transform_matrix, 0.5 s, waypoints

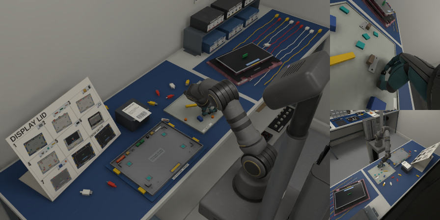R 434 -250 5, 0 0 -100, -35 -94 0, 8, tips 15 25 91, 15 54 92, 5 36 62. Base. Camera -202 814 1169, 48 -55 -68, -76 -65 0
matrix: 0.936 -0.351 0.000 0.434 -0.351 -0.936 0.001 -0.250 0.000 -0.001 -1.000 0.005; gripper: 0.008; thumb: 0.015 0.025 0.091; index: 0.015 0.054 0.092; middle: 0.005 0.036 0.062
base: 0.000 0.000 0.000

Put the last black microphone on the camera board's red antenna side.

matrix: 0.937 -0.350 0.002 0.434 -0.350 -0.937 0.001 -0.250 0.001 -0.001 -1.000 0.004; gripper: 0.001; thumb: 0.015 0.029 0.090; index: 0.015 0.048 0.092
